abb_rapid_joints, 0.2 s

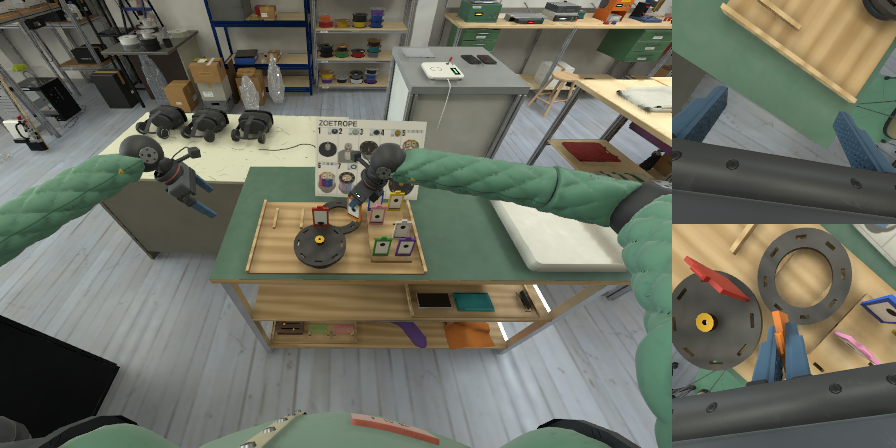R joints 71 43 -85 113 -114 64 19, 735 -51 176, 25 34 -91, 80 -60 0, 5. L joints 38 66 -43 109 -94 73 -36, 722 392 194, 16 -41 -90, -93 -37 0, 110. Torso joints 886. Base. Head 0 48. Camera 143 3 743, 66 0 -75, 1 -100 0
T_ROB_R: MoveAbsJ [70.9,42.5,-85.4,113.1,-114.3,63.9,19.1], vmax, fine, tool0;
T_ROB_R: g_MoveTo 5.3;
T_ROB_L: MoveAbsJ [38.5,65.5,-42.7,108.8,-93.9,72.9,-35.8], vmax, fine, tool0;
T_ROB_L: g_MoveTo 110.0;
Set_torso [886.2];
Set_base [0.0,0.0,0.0];
Set_head [0.4,47.9];

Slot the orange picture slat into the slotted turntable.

T_ROB_R: MoveAbsJ [70.1,39.3,-85.1,114.2,-120.7,67.2,31.8], vmax, fine, tool0;
T_ROB_R: g_MoveTo 0.0;
